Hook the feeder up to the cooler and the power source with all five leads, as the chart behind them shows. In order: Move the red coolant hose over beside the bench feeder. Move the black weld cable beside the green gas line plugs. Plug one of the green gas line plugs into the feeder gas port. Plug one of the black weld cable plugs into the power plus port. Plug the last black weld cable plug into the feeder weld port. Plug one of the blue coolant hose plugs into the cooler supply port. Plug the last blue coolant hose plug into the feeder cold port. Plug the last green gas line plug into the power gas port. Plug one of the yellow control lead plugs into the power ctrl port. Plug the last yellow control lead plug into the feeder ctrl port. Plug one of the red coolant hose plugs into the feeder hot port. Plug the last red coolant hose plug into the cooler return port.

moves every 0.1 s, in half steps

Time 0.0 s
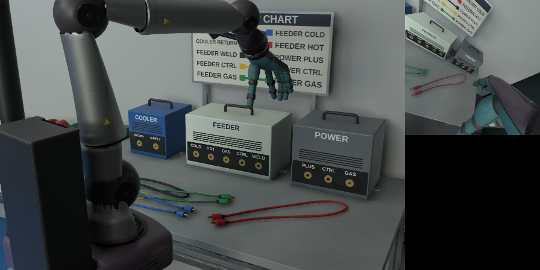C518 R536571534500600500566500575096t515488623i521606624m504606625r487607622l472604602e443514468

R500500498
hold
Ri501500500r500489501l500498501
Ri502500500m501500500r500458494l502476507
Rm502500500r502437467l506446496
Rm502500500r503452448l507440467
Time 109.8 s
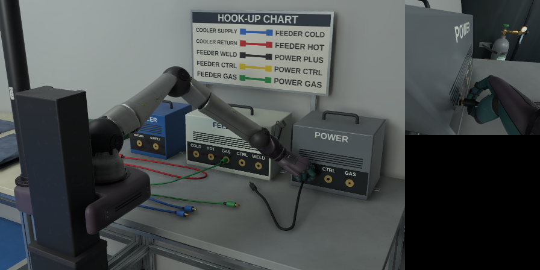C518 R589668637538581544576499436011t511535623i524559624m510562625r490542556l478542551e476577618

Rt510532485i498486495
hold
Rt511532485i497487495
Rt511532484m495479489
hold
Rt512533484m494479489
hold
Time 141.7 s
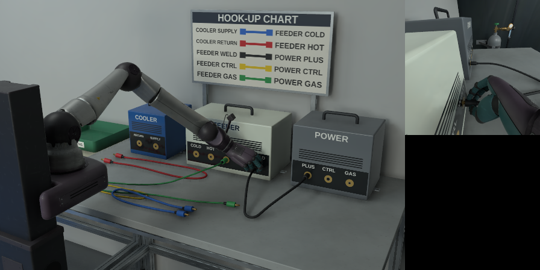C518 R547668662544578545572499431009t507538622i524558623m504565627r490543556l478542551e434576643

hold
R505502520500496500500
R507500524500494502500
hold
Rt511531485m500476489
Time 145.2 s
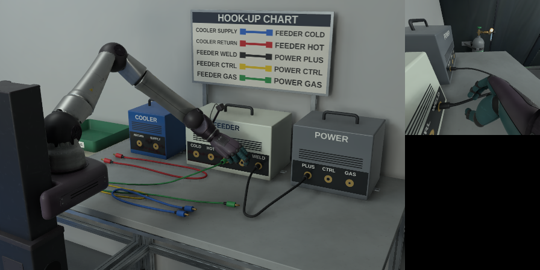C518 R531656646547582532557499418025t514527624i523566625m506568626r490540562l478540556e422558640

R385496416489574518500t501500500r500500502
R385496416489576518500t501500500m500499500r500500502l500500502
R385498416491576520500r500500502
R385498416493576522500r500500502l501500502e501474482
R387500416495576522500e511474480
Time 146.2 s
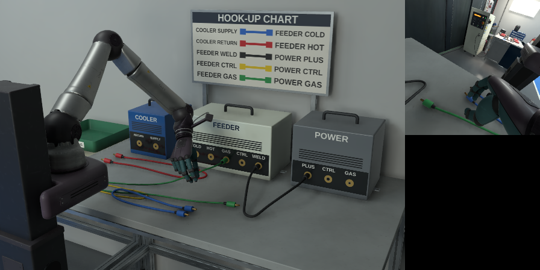C518 R488658613529594484463495407025t515527624i523566625m506567626r490540566l479540559e422549634

R436554448505558516500e523544521
R453548460504546514500e525540517
R471532475
hold
R494506494502506502500
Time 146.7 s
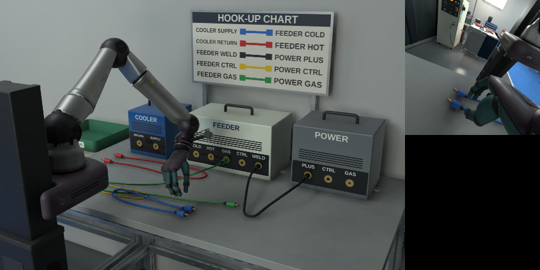C518 R479667606515597479439493421025t515527624i523566625m506567626r490540566l479540559e425555637

hold
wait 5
R500500496
hold
hold
hold
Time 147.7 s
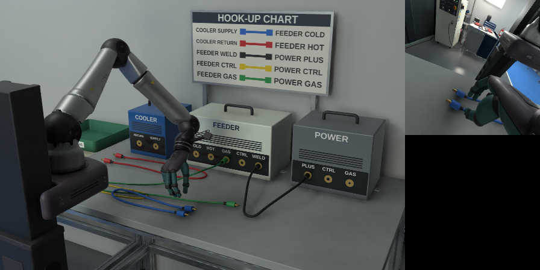C518 R478667605515597480438493422025t515527624i523566625m506567626r490540566l479540559e426555636

R512512490496500496500
R523524481492498492500e503540524
R533540475490498490500e503566538
R535548475488496488500
R527550481
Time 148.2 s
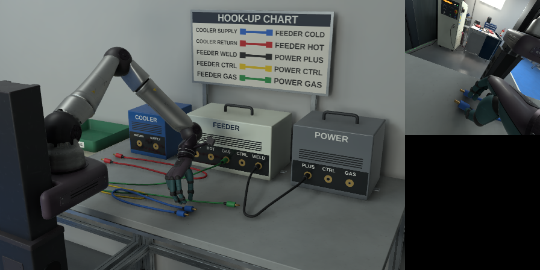C518 R483672602519595475438492422025t515527624i523566625m506567626r490540566l479540559e427563641

R516546487
R506536494
R502526496
R500516498
R500508498
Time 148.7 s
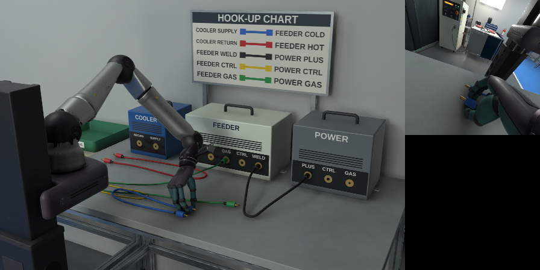C518 R485679601521594473439491421025t515527624i523566625m506567625r490540566l479540559e428570643

hold
hold
hold
Rt500504500i500496500m500495500
hold
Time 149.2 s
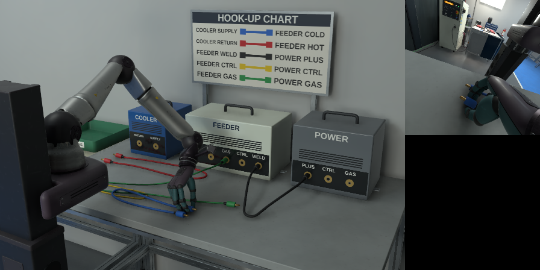C518 R485679601521594473439491421021t515529624i524564625m506564626r490540566l479540559e428570643

Rt500504500i500496500m500495500
Rt500504500i500496500m500494500
Rt500499500i500496500
Rt500501500i500499500m500499499
Rt501511497i499497499m500496498r500500499l500500499
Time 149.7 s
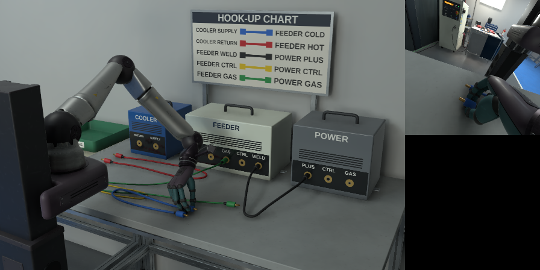C518 R485679601521594473439491421017t515529625i524561626m506561626r490540566l479540559e428570643

Rt502522493i499493497m500492496r500500497l500500497
Rt503526490i498489496m499489495
Rt502524491m499488495r500500497l501500498
Rt501517494i499491497m499491496r500500497l501501498
Rt502518494i499490497m499490496l501501498
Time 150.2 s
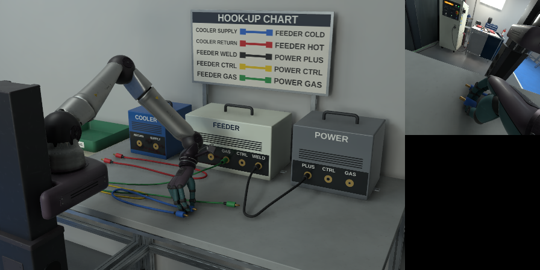C518 R485679601521594473439491421014t515532624i524561625m506561625r490540561l479540555e428570643

R500500498t502521492i499489496m499489495r500500497l500500498
Rt502519494i498491497m500490496l500500498
Rt502521492i498489496m500489495r500501497l500500498
Rt501517495i499492498m500491497l500501498
hold
Ri499492497r500501499l500501499
Rt502520493i498491497m499490496l500501499
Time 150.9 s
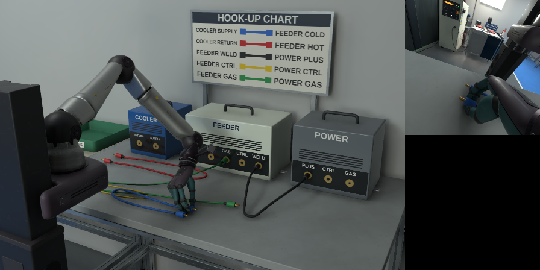C518 R485679601521594473439491421014t515532624i524560625m507560625r490541557l478541552e428570643

Rt502518494i498492497m499491496r499501499
Rr499501499
R500494498r500501499
R498480500r500501499
R494468510502494500500
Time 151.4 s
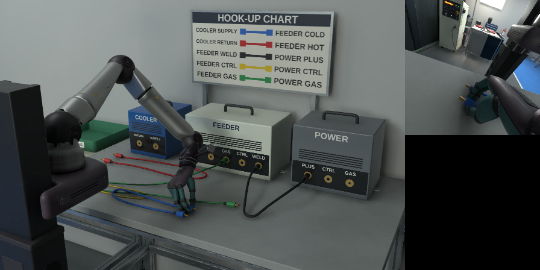C518 R485679601521594473439491421014t515532624i523560625m506560625r490542556l478542551e428570643

R485462527504488502500
R478464547508480504500
R470468561510474506500
R464470575510468506500
R461470583510462508500
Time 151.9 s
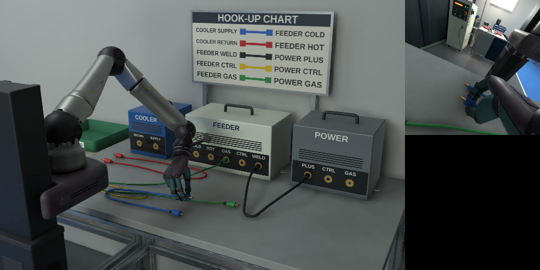C518 R481672610522596481450494414014t515532624i523560625m506560625r490543556l478542551e420562643

R459472589510460508500
R455472598510456508500
R453474606510454508500
R450478614508452508500
R446482620506452506500e440480496
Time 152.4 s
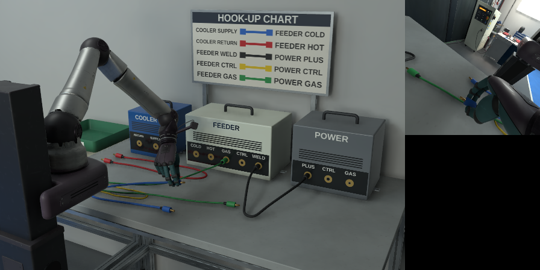C518 R472667630521597493477498403014t515532624i523560625m506560625r490543556l478542551e407555642

R444486624504452504500
R442490628504452502500
R444494630502452500500
R442498630502452498500
R442500630500452498500
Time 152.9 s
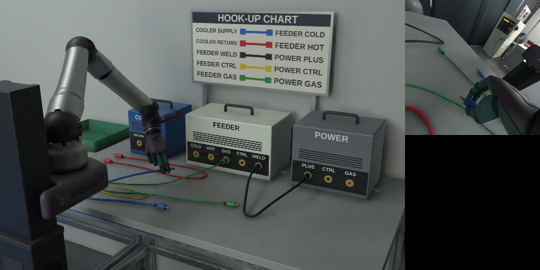C518 R461665655521598502510500400014t515532624i523560625m506560625r490543556l478542551e395554643

R442500630502452498500
R440502630502450498500
R440504630502448498500
R440506630502448498500
R438508628500446500500
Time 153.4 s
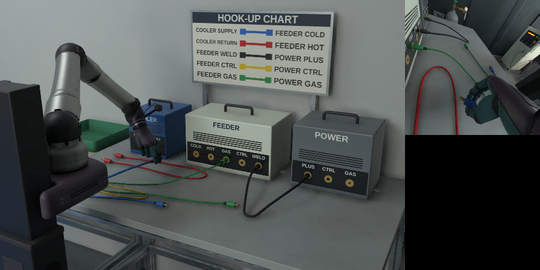C518 R450666681520597509542500409014t515532624i523560625m506560625r490543556l478542551e386560645

R436508628500444500500
R434508616498440502500
R433506596498438504500t502520493
R442506574494438506500t501518494i499493498
R462506557492444508500m500492496
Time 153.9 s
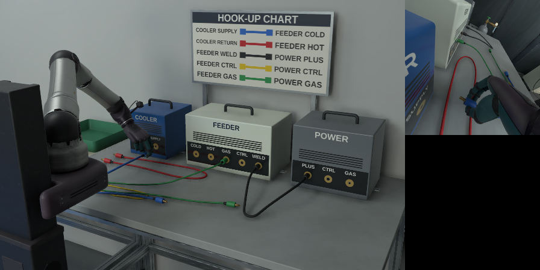C518 R437668703514598514574499433014t515532624i523560625m506560625r490543556l478542551e379566647

R483504545492456506500t501517494e510504504
R501502536496472504500i499492497
R509500526
hold
hold
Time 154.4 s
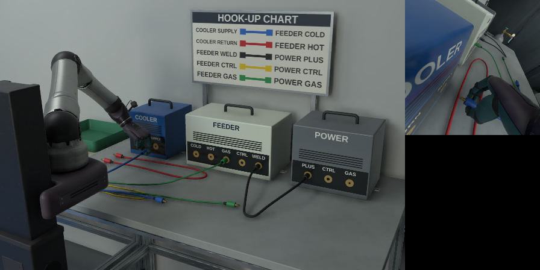C518 R435669711509599513586500449014t515532624i523561625m507561625r490543556l478542551e381567648

hold
hold
hold
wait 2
R508498508500502500500
R517498519500504500500
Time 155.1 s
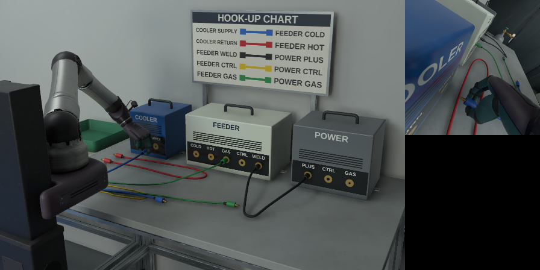C518 R436669711509599514586500449014t515532624i523561625m507561625r490543556l478542551e382567648

R523498533
R527498539
R525498537
R523498531t502518494m499491496
R517498523
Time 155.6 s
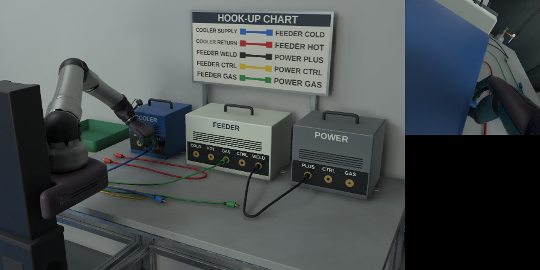C518 R440669718509599513585499447014t515532624i523561625m507561625r490543556l478542551e387574651

R513498518
R511496516498500502500
R511496516496500504500
R510496514
R508496512
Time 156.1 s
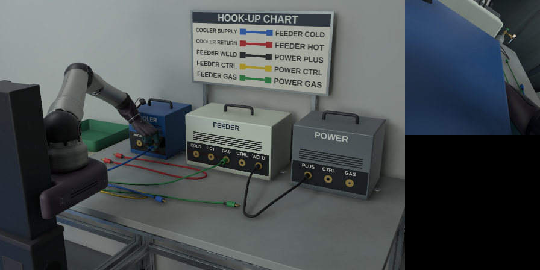C518 R442669722507599511585500447014t514532624i523560625m506561625r490543556l478542551e390578653

R506496510t503520493i499491497m499490496
Rt504522492i499490497m499489495
Rt505524490i499489496m500487494
Rt505524491
Ri498489496
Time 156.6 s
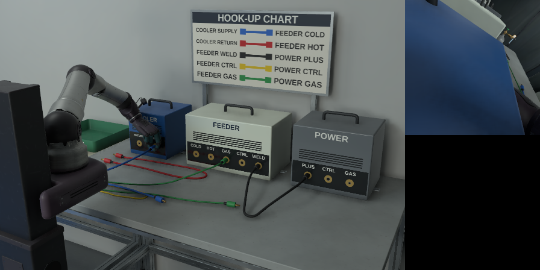C518 R443669723507599511585500447013t514533624i524560625m507561626r490543556l478542551e391579653

hold
hold
R498500496518498489500t502512496i499494498m499493497
R494502490535498479500t501500500i501500500m500499500
R492502486549498470500t500498500i500502500m500502500
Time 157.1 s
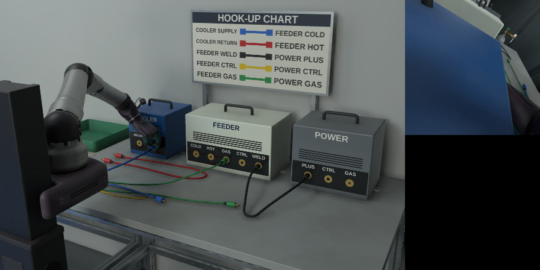C518 R443669723511598517585500447015t514532624i524561625m506561626r490543556l478542551e388577652

R489504484555498466500t500497500i500504500m500504500
R489504482555498466500
R489502482553498468500m500502500
R494498486539498477500t501499500m500501500r500500503l501498502
R496496490524498487500r500499503l500499503
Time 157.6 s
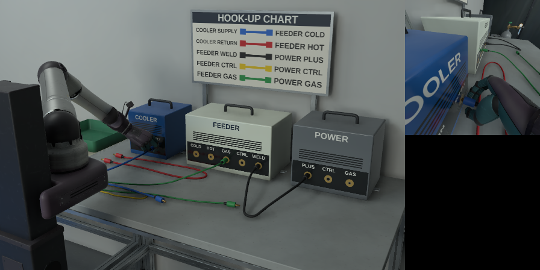C518 R442669722530582549586500448021t514529624i524565625m507565626r490542556l478542551e367576647

Rr500498507l501498506
Rr500499504l500499504
Rr500500504l500500503
Rr500500502l500500502
Rr500500502
Rr500500502
Rl500500501
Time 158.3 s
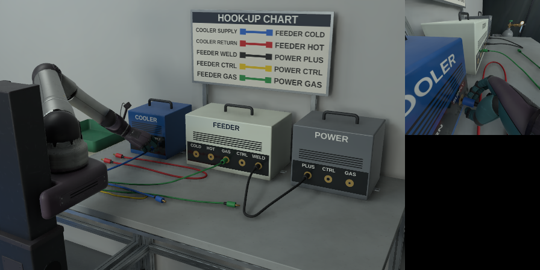C518 R442669721532579553586500449022t515528624i524565625m507565626r490541565l478540559e364576646

Rr500499501
Rr500499501
Rl501499501
hold
hold
R502498498
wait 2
Rt500504500i500496500m500494499
R502496496
Rt500504500i500496500m500495500
Rt500499500i499500500m499500500
